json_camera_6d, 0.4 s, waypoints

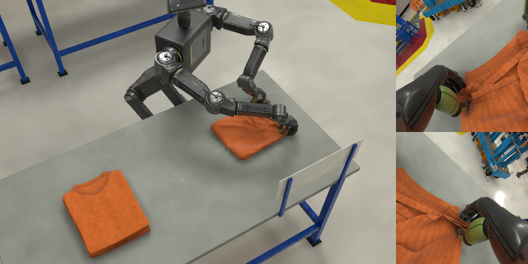R 430 -1 2215, -9 69 72, 83 -35 44, 13, tips 16 35 123, 21 63 125, 4 64 125, -12 58 122, -28 60 110. L 307 -133 2327, -10 69 72, -84 32 -43, 30, tips 15 -24 124, 21 -69 125, 4 -69 125, -13 -69 122, -28 -71 109. Base. Camera 1721, -1 -64 -77
{"right": {"position": [0.430, -0.001, 2.215], "rotation": [-0.558, -0.631, 0.539, 0.825, -0.350, 0.443], "gripper": 0.013, "thumb": [0.016, 0.035, 0.123], "index": [0.021, 0.063, 0.125], "middle": [0.004, 0.064, 0.125], "ring": [-0.012, 0.058, 0.122], "little": [-0.028, 0.060, 0.110]}, "left": {"position": [0.307, -0.133, 2.327], "rotation": [0.526, 0.650, -0.549, -0.844, 0.319, -0.431], "gripper": 0.030, "thumb": [0.015, -0.024, 0.124], "index": [0.021, -0.069, 0.125], "middle": [0.004, -0.069, 0.125], "ring": [-0.013, -0.069, 0.122], "little": [-0.028, -0.071, 0.109]}, "base": [0.000, 0.000, 0.000]}

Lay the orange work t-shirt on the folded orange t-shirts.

{"right": {"position": [0.428, 0.002, 2.216], "rotation": [-0.558, -0.631, 0.539, 0.824, -0.342, 0.452], "gripper": 0.018, "thumb": [0.016, 0.031, 0.124], "index": [0.021, 0.063, 0.126], "middle": [0.004, 0.063, 0.125], "ring": [-0.012, 0.062, 0.122], "little": [-0.028, 0.064, 0.110]}, "left": {"position": [0.304, -0.130, 2.328], "rotation": [0.526, 0.649, -0.550, -0.843, 0.311, -0.439], "gripper": 0.005, "thumb": [0.017, -0.044, 0.119], "index": [0.021, -0.057, 0.123], "middle": [0.005, -0.063, 0.123], "ring": [-0.013, -0.062, 0.122], "little": [-0.028, -0.064, 0.109]}, "base": [0.000, 0.000, 0.000]}
